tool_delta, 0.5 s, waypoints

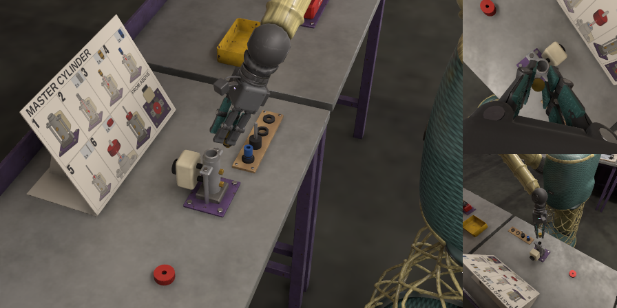R -16 1033 1215, -39 91 -10, -24 0 97, 21. Base. Camera 1227, 0 67 74, 100 0 0

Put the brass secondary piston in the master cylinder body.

R525503533500500500479 B501500500
